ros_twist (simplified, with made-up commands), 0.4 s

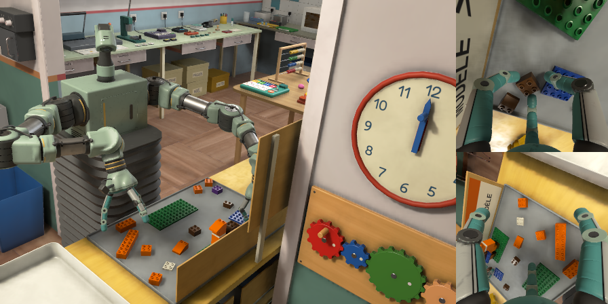R 497 -263 962, 48 -4 -88, -88 7 -48, 142, tips 0 -82 147, 71 41 147, -71 41 147. L 648 184 827, 0 0 -100, -55 -84 0, 47, tips 0 32 147, 27 -16 146, -27 -16 146. Base. Camera 1359 -930 1723, -55 71 -44, 76 64 8

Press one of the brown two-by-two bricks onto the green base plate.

right_twist: {linear: {x: 0.000, y: 0.000, z: 0.000}, angular: {x: 0.00, y: 0.00, z: 0.00}}
right_gripper: {position: 0.142}
right_thumb: {thumb_x: 0.000, thumb_y: 0.000, thumb_z: 0.000}
right_index: {index_x: 0.000, index_y: 0.000, index_z: 0.000}
right_middle: {middle_x: 0.000, middle_y: 0.000, middle_z: 0.000}
left_twist: {linear: {x: -0.001, y: -0.001, z: -0.001}, angular: {x: 0.00, y: 0.00, z: 0.00}}
left_gripper: {position: 0.022}
left_thumb: {thumb_x: 0.000, thumb_y: -0.029, thumb_z: -0.008}
left_index: {index_x: -0.030, index_y: 0.017, index_z: -0.010}
left_middle: {middle_x: 0.030, middle_y: 0.018, middle_z: -0.010}
cmd_vel: {linear: {x: 0.000, y: 0.000}, angular: {z: 0.000}}
